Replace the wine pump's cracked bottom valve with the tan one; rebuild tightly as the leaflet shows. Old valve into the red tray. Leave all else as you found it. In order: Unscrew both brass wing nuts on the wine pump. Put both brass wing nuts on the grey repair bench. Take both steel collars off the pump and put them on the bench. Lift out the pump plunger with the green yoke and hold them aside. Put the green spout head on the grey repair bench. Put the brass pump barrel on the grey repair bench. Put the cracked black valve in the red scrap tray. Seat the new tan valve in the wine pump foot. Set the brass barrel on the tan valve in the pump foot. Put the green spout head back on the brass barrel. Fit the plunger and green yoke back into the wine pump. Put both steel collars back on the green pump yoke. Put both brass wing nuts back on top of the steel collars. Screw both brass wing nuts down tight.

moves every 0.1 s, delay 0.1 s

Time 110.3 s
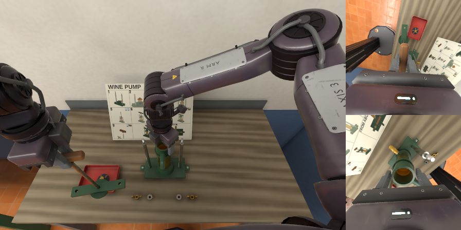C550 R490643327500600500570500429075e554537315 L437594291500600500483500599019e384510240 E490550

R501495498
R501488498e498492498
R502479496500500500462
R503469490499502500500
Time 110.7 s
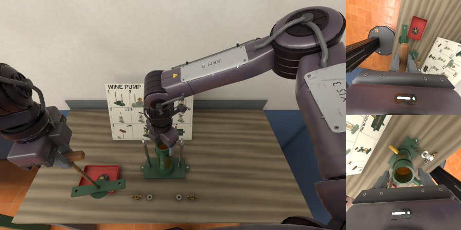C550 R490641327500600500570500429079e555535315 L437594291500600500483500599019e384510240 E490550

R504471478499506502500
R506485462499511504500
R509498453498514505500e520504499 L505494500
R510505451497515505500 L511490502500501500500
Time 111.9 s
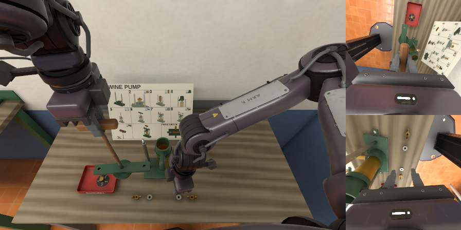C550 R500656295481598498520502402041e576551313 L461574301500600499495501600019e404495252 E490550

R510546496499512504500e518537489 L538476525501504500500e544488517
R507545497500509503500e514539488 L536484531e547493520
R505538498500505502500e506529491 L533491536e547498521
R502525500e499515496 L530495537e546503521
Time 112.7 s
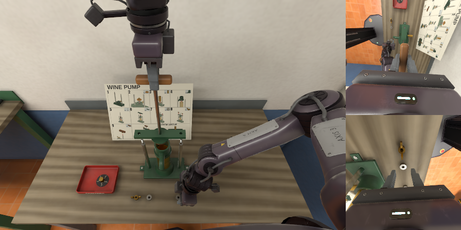C550 R505685293474597500500500400041e582573307 L488566325500600500500500600019e437492266 E490550

Re503504497 L498507497e499504505
L499503498e501503503
Le502502502
hold
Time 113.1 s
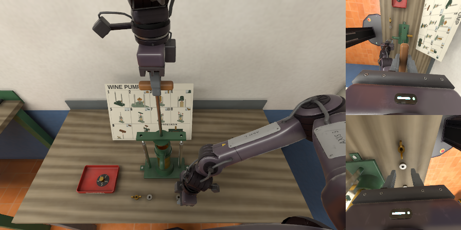C550 R505685294474597500500500400041e585575306 L489571326500600500500500600019e437494269 E490550

hold
hold
hold
hold
L498497498
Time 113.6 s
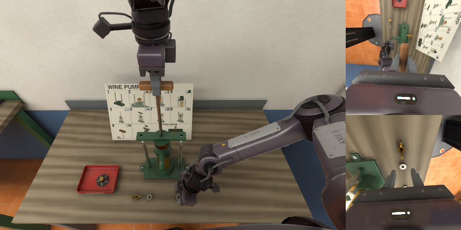C550 R505685294474597500500500400041e584575306 L489571327500600500500500600019e436494269 E490550

R498500499 L498498497
L498498497
hold
hold
hold
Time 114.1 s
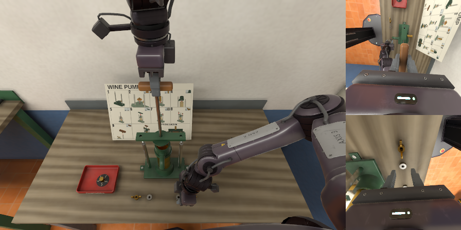C550 R505685294474597500500500400041e584575306 L488571326500600500500500600019e436494269 E490550

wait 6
L500497498
L501497498
L501497498
hold
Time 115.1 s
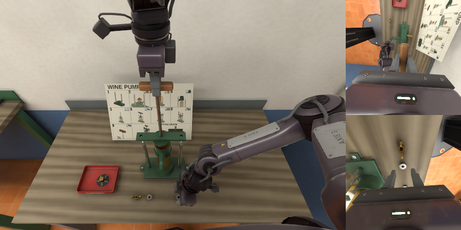C550 R505685294474597500500500400041e584575306 L489571326500600500500500600019e436494269 E490550

hold
hold
L499498498
L500500498
L500503497
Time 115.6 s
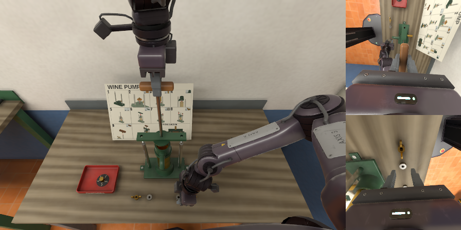C550 R505685294474597500500500400041e584575306 L489572326500600500500500600019e436494269 E490550

L499505497
L499506498
L499507498
L499509498
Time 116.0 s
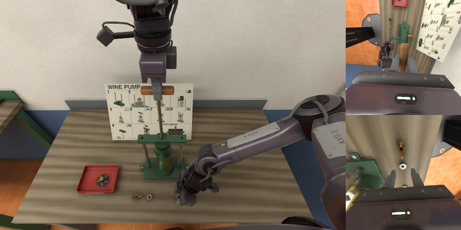C550 R505685294474597500500500400041e584575306 L489575326500600500500500600019e435495271 E490550

L499511498
L499514498
L499517498e499507508
L499525498e499510510
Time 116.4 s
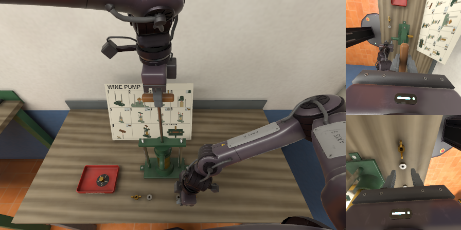C550 R505685294474597500500500400041e584575306 L489581326500600500500500600019e434498273 E490550

L499536498e498516515
L499545498e498521518
L499546499e500522518
R499499499 L499541498e501521515
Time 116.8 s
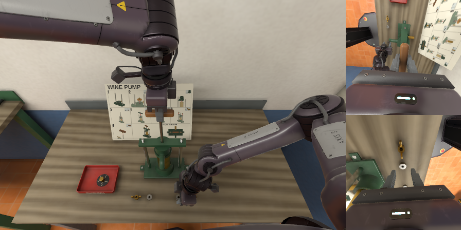C550 R505685294474597500500500400041e584575306 L489597327500600500500500600019e433504279 E490550

L499533498e502518513
L499522497e502513509
L499512498e502508505
L499505498e502504503
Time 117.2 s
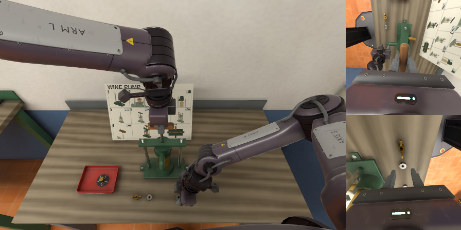C550 R504685294474597500500500400041e584575306 L489612326500600500500500600019e433512284 E490550

Le502502502
hold
hold
L499499498500500500523
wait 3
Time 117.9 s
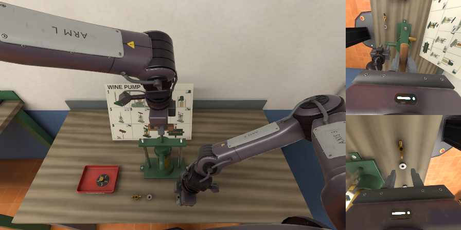C550 R504685294474597500500500400041e584575306 L489614326500600501500499600019e433513285 E490550

hold
hold
L499498499
L499492499
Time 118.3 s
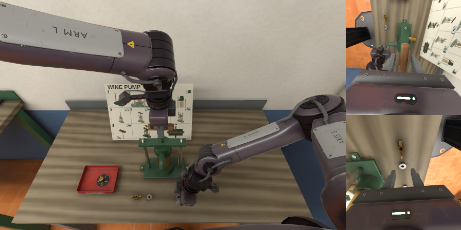C550 R504685294474597500500500400041e584575306 L489614326500600500500500600042e433513285 E490550

L499484498
L497473491500500499500
L494468482500500498500
L489477468500500497500e475486483
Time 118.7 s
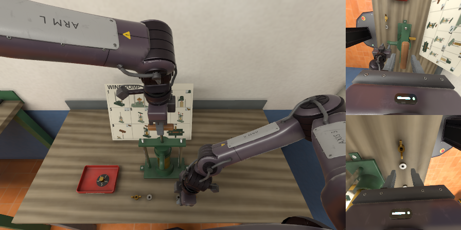C550 R504685294474597500500500400041e584575306 L489607325500600500500500600042e431509282 E490550

L485493457500500497500
L483505453500500496500
L484514455499500495500
L486527464499500495500e472514496
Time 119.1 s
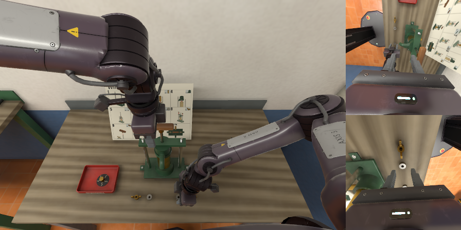C550 R504685294474597500500500400041e584575306 L483602309505600501500499600042e416506275 E490550

L489539474499500495500
L493546484499500496500
L495549492500500496500
L495550495500500496500e495529514
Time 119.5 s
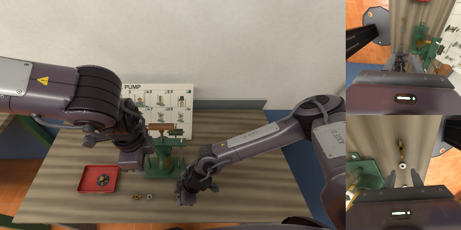C550 R505685294474597500500500400041e584575307 L479619297512599500500500600042e407515277 E490550

L495549496500500496500e497529513
L495549496501500496500e496532512
L495549496501500496500e490541509
L495549497501500496500e483552504
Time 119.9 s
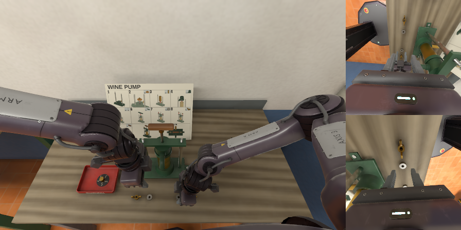C550 R505685294474597500500500400041e584575306 L477641295519598500500500600042e405528282 E490550

L495549497500500496500e481560498
Re500500500 L495550496500500496500e484557494
L496550496501500497500e489552491
L498548498501500498500e498543494
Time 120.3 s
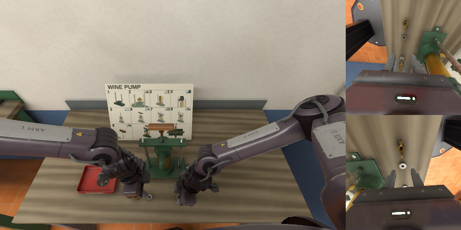C550 R505685294474597500500500400041e584575306 L475664294524597499500501600042e398553282 E490550

L498544498
L500532499e505525498
L501519500e501521495
L500509500
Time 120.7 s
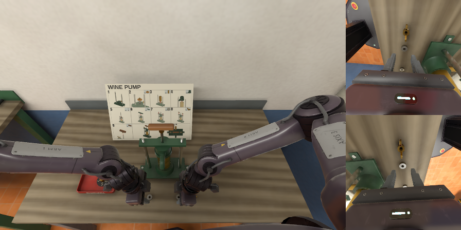C550 R505685294474597500500500400041e584575306 L474683294526597500500500600042e399568280 E490550

L499503499
hold
hold
hold
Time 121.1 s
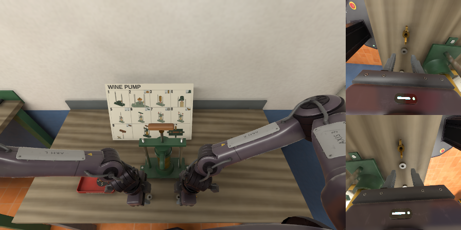C550 R505685294474597500500500400041e584575306 L474685294526597500500500600042e398572279 E490550

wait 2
L501499500
L502499501
hold
L500500499
hold
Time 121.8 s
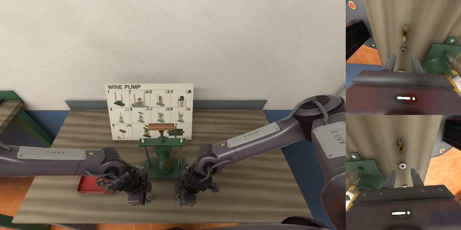C550 R505685294474597500500500400041e584575306 L474685294526597500500500600042e399571280 E490550

R500500499
R500504499 L500504499
R500509499 L500509499
R500513499 L500513499
R500515500 L500516499500499500500
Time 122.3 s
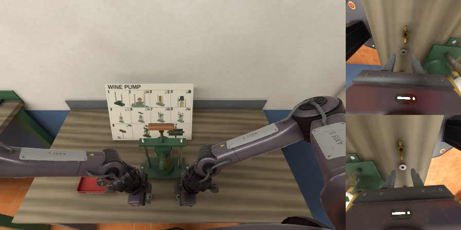C550 R505687294474597500500500400041e584576306 L474687294526597500500500600042e399573280 E490550

R500513499 L500514499
R499509499 L500509500
R500505499 L500504499
hold
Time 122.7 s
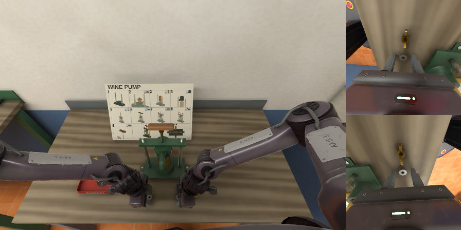C550 R504693294474597500500500400041e582580305 L474693294526597500499500600042e401577279 E490550

R500499500 L500500499
R500499500500500500476 L500500500500500500476
hold
hold
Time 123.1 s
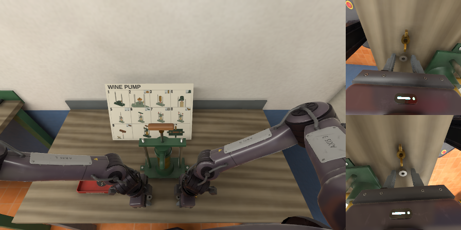C550 R505694294474597500500500400041e582580305 L474694294526597500500500600042e401577279 E490550

L500499499
hold
hold
hold
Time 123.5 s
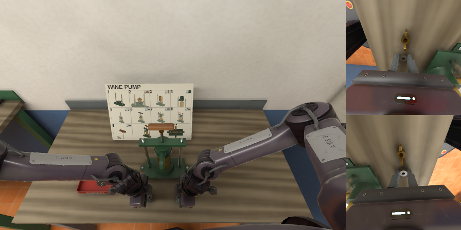C550 R505694294474597500500500400021e582580305 L474694294526597500500500600021e401577279 E490550

hold
R500492499500500500508 L500492499
R500483499e503489503 L500483499500500500508
R500470500e506482504 L500470500
R500458500e510477504 L500458500
